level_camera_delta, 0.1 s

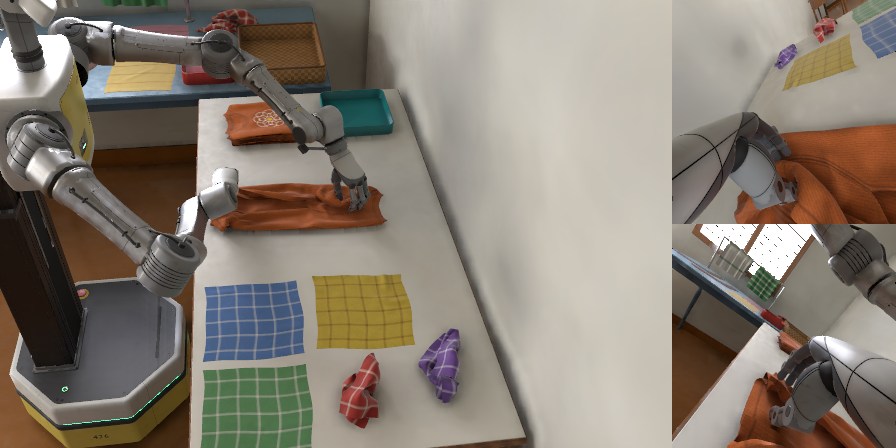R -287 1253 1480, -1 91 43, -3 -43 90, 39, tips 14 23 134, 25 78 135, 6 78 135, -11 79 131. L 53 1254 1458, 0 100 0, -67 0 74, 39, tips 14 -23 134, 24 -78 135, 6 -78 135, -11 -79 131. Base. Camera 1288, 1 68 74, 100 -2 0

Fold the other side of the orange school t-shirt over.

R500500499500500500501t500500500i500501500m500500500r500499500 L501500498t500500500i500500500m500499500r500500500 B500500500
